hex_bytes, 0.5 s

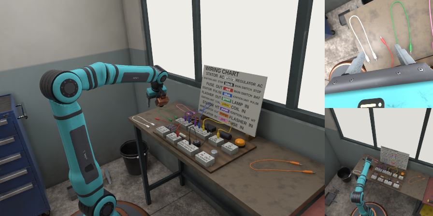R -94 525 1323, -18 91 38, 91 0 42, 80. Base. Camera 658, -4 39 92, 100 10 0

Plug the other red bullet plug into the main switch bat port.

7E584B9828328C679CA2C800800800
